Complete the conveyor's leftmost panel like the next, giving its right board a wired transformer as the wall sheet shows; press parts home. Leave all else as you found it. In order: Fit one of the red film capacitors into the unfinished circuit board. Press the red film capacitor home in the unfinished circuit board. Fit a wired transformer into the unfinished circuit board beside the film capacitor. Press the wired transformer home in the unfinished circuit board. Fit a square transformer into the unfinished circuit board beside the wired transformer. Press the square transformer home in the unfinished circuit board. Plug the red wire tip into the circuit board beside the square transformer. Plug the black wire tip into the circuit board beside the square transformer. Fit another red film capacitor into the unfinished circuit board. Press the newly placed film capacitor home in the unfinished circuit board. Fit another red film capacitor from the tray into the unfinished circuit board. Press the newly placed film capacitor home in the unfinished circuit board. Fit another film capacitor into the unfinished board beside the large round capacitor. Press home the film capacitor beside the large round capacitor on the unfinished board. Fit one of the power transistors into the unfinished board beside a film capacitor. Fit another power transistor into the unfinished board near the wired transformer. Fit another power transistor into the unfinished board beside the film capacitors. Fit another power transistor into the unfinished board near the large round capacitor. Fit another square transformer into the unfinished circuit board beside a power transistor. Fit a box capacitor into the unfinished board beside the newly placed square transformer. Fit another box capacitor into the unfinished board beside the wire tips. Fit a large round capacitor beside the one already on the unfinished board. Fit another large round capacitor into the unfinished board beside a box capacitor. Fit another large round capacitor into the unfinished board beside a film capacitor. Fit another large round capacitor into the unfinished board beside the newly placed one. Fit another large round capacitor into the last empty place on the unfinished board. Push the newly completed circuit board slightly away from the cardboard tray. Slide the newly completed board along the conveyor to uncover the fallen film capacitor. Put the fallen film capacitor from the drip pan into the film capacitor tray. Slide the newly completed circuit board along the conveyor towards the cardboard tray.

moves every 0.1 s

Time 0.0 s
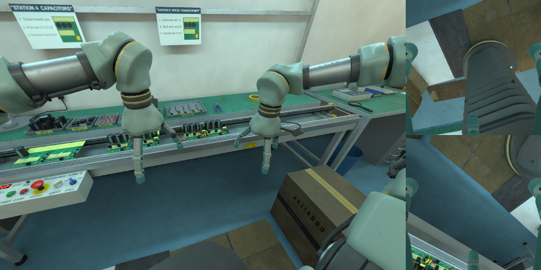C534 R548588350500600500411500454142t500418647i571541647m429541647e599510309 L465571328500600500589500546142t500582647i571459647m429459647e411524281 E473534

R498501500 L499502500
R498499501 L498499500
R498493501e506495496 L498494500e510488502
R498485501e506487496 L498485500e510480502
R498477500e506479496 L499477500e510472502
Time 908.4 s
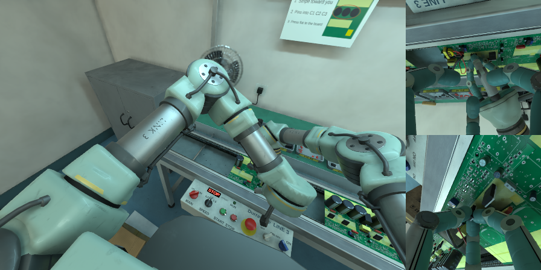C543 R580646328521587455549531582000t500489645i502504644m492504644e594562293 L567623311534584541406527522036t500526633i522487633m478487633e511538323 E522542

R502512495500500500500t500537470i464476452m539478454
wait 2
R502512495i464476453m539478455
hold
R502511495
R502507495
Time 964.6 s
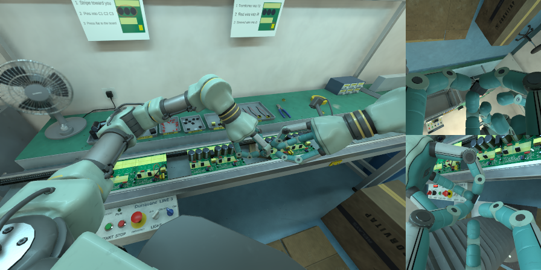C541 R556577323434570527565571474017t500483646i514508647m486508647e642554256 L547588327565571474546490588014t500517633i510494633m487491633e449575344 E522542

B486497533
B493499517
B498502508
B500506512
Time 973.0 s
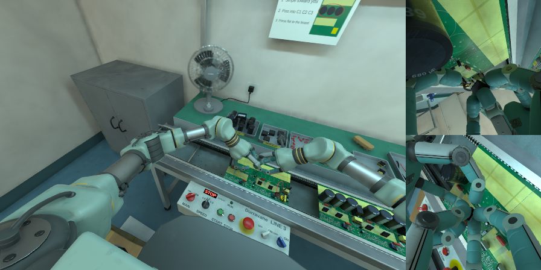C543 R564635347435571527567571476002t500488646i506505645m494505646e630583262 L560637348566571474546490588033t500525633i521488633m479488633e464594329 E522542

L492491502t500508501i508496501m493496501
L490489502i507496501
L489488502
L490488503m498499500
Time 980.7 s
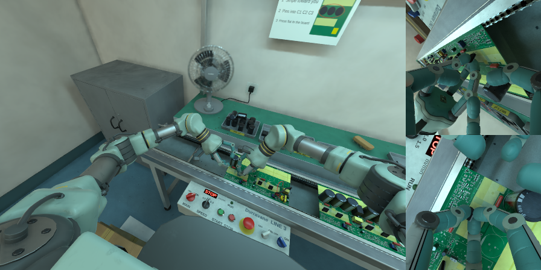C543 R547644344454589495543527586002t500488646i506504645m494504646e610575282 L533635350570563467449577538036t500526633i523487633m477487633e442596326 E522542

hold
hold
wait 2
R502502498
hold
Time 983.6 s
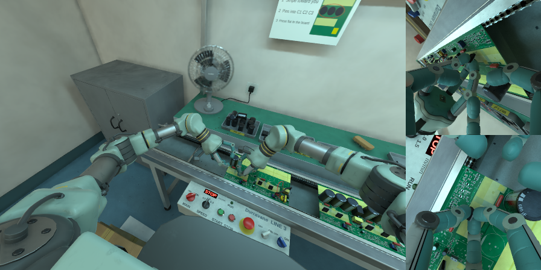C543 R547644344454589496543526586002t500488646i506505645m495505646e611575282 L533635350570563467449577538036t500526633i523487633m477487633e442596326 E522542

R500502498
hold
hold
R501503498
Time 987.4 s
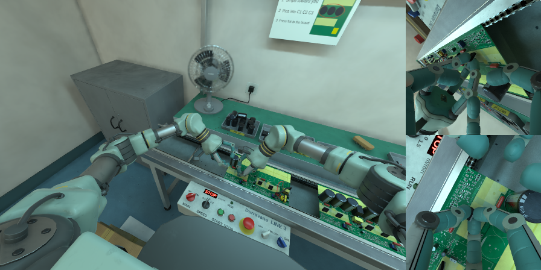C543 R547645344454589494541527587002t500488646i506505645m495505646e610576282 L533635350570563466449577538036t500526633i523487633m477487633e442596325 E522542

R501503498t500523486i476485479m524484479
R501505498t500534474i464478460m536478459
R500506498t500537469i461476452m539476451
R500506497
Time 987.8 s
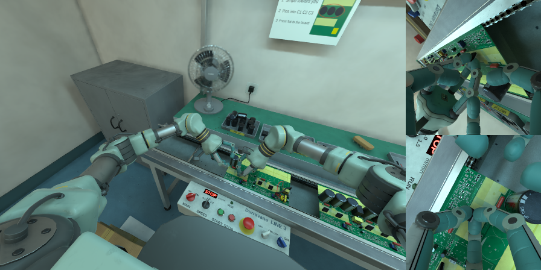C543 R547645344454588494541527587000t500490645i505505645m496505645e610576282 L533635350570563467449577538036t500526633i523487633m477487633e442596326 E522542

R500508497m538476452
R501509497t500535471m538476453
R500510497
R500511498
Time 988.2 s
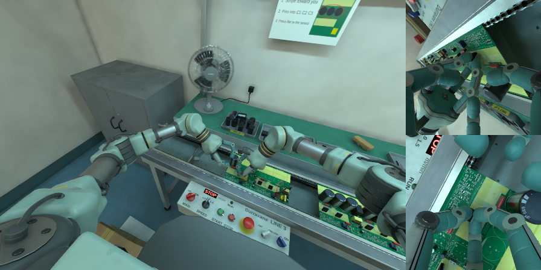C543 R546646344454588494541527587000t500490645i505505645m496505644e610577283 L533635351570563467448577538036t500526633i523487633m477487633e442596326 E522542

R500512498
R500513498
R500514497
hold
Ri461477453
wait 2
R500509497
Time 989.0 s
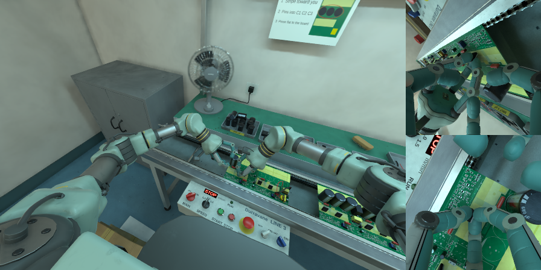C543 R546646345453588495541527587000t500490645i505504644m496505644e609577283 L533635351570563467448577538036t500526633i523487633m477487633e442596327 E522542

R501505497t500529480i467480468m531480468
R501504498t500511494i487492491m513492491
R501504498500500499500t500499500i501500500m499500500
Rt500498500i502501500m499501500
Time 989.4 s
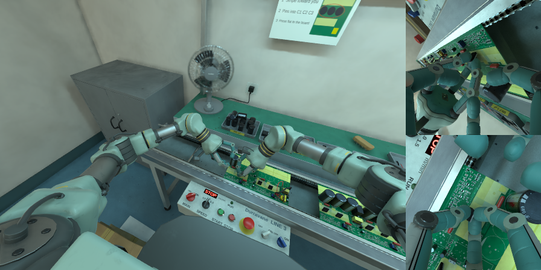C543 R546646344454589494541527587003t500487646i507505645m495505645e609576282 L533635350570563466449577538036t500526633i523487633m477487633e442596326 E522542

Rm499501500
R501504497t500500499
R501502497
R501499498
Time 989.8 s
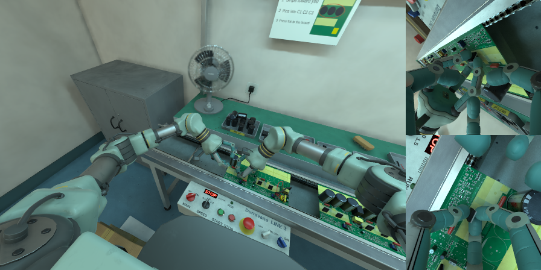C543 R546646344454589494541527587006t500486645i508506645m494507645e609577282 L533635350570563467449577538036t500526633i523487633m477487633e442596325 E522542

R501495498
R501490498m500499499
R501486498
R501482497
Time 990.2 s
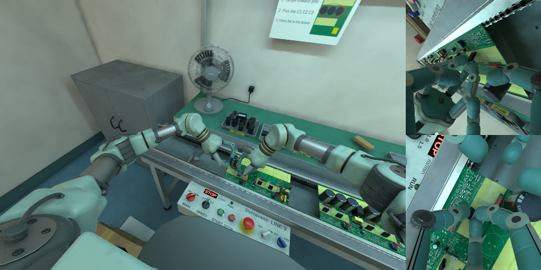C543 R546642344454589494541527587007t500487645i508506645m493508645e610575282 L533635350570563466449577538036t500526633i523487633m477487633e441596325 E522542

R501481497t500502500m502497498
R501486497
Rt500500501i502501501m497500501
Rt500498501i504502501m495502501
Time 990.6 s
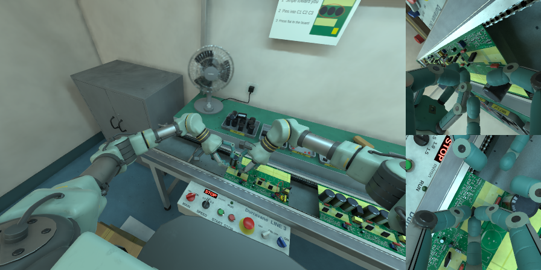C543 R546638344454589494541527587004t500488645i508506645m493506644e612571282 L533635350570563467449577538036t500526633i523487633m477487633e442596326 E522542

Rm495502502
Rt500498501i503501501m496501501
R501498498 L501498498
R501480498t500499501i501500501m498500501 L500481497
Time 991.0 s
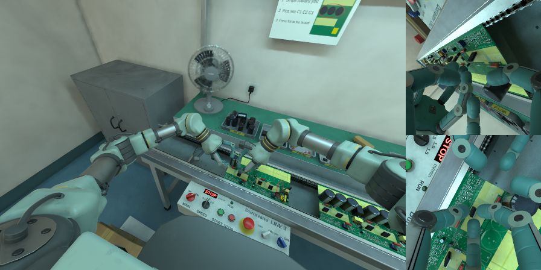C543 R546637343454589494541527587012t500486646i512507646m488507646e612571282 L533634350570563466448577538036t500526633i523487633m477487633e442596325 E522542

R503461497500501500500t500498501i502501501m498501501 L498464496501501501500t500505500i504498500m496498500
R508455491497507497500t500498500i502501500 L491460493508506503500t500509504i511494508m489493508
R514462482493515495500 L484469489516512505500t500516512i518490514m484490513
R521473475490522492500 L478480486521517506500t500524513i522487512m479488512
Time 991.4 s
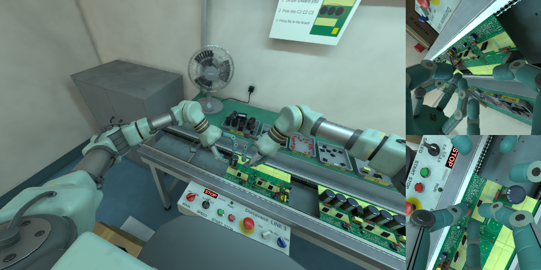C543 R549622340458590495553529580016t500484646i514508646m487508647e617561280 L528621348565570469450569552064t500538640i536480643m465480642e438588328 E522542

R525480472490526491500m499500500 L475485485522519507500t500529510i524486507m476486507
R526485470490528490500 L473487486522520507500t500529504i524486502m475486503
R526486470490529490500 L473487486521521508500t500529500i524486500m475485500
R526485470490530490500 L474488485520522509500t500521499i518490499m482490499
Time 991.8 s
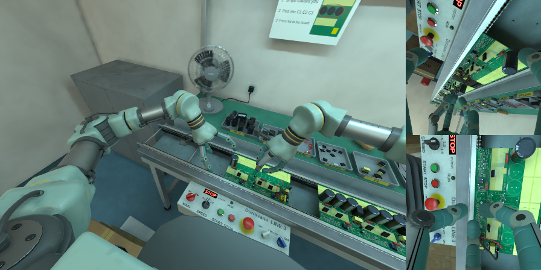C543 R558616331467594497577529556017t500483646i514508646m486508647e626553273 L519617344553581475460549577124t500570648i561465647m439465648e431578329 E522542

R526485470491530490500 L474488485519522509500i510494499m490494499
R526485470493530491500 L474488485518523510500
R526485470493530491500 L474488485517523510500
R527485470494531491500 L475488485515524511500
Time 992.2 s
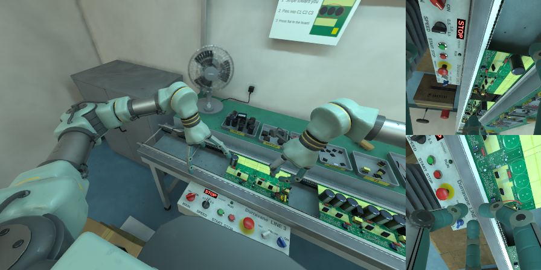C543 R568609319479598498597521515017t500483646i514508646m486508647e634546264 L507612339534593485484522596142t500582646i571459646m429459646e427568330 E522542

R527485470495531490500 L475488485514525511500
R526485470496531491500 L475488486513525512500
R526485471497531491500 L474488486512525513500
R526485471498531491500 L474488486511525513500
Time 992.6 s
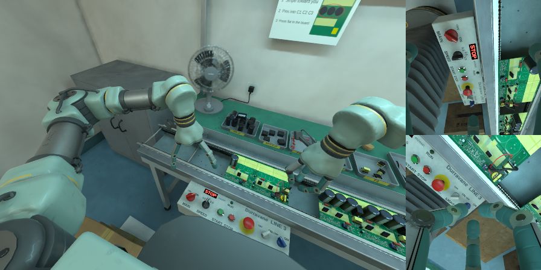C543 R578603308490600500596509475017t500483646i514508646m486508647e639540255 L496607334516599493514505599142t500582646i571459646m429459646e426558330 E522542

R526485471498530491500 L476488486509525513500
R522488475499526493500 L480490487507521512500
R517491482500519495500 L486493490505516510500
R511496490500511497500 L493497494503509506500
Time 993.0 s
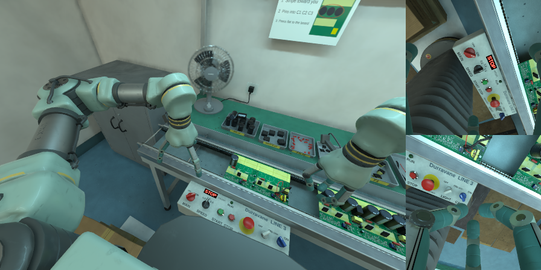C543 R585599300499600501584502446017t500483646i514508646m486508647e643536247 L487603331501600500538499593142t500582646i571459646m429459646e426550330 E522542

L499499498501504502500
hold
hold
hold
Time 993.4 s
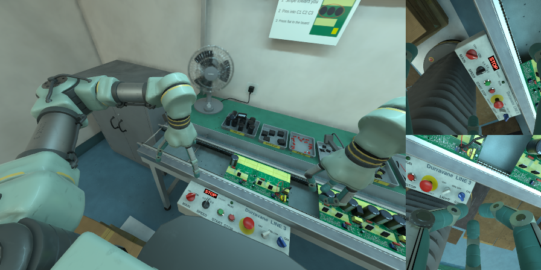C543 R585599300500600501583501445017t500483646i514508646m486508647e644535246 L487603331500600501539499592142t500582646i571459646m429459646e426549330 E522542

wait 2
L504500498
R503501500
L504500499
hold
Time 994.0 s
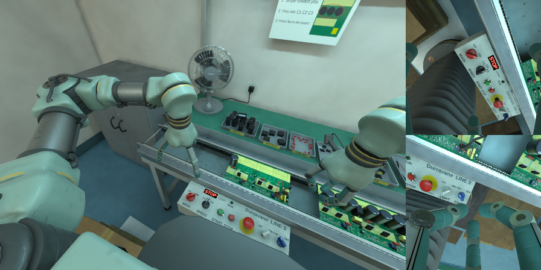C543 R586599300500600501583501445017t500483646i514508646m486508647e644535246 L487603331500600501539499592142t500582646i571459646m429459646e426548330 E522542

hold
hold
B500499497
B500495489
B501490476
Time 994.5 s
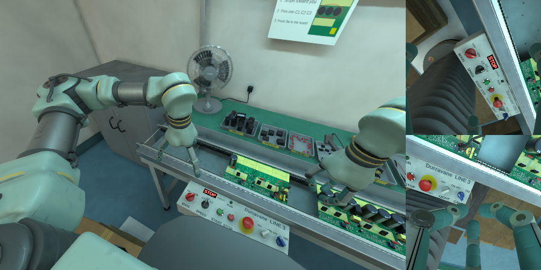C543 R586598300500600501583500445017t500483646i514508646m486508647e644535246 L488603331501600501539499592142t500582646i571459646m429459646e427548330 E522542

B501484463
R507502499 B502480451
B502475441
B501472433
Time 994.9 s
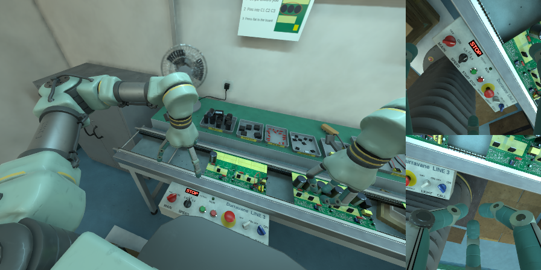C543 R587599299500600501583501445017t500483646i514508646m486508647e644536245 L488603330500600501539499592142t500582646i571459646m429459646e427548330 E522542

B501469427
B501468423
B501467421
B501467422
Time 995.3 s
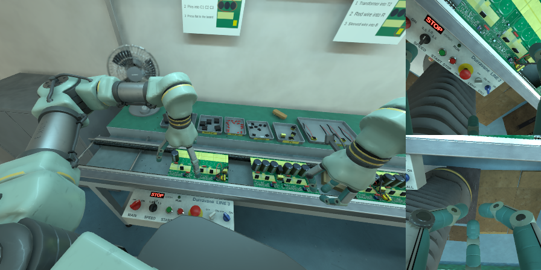C543 R586599299500600501583501445017t500483646i514508646m486508647e646535241 L487603330500600501539499592142t500582646i571459646m429459646e431548332 E522542

B501468424
B501470429
B501473436
B502472440
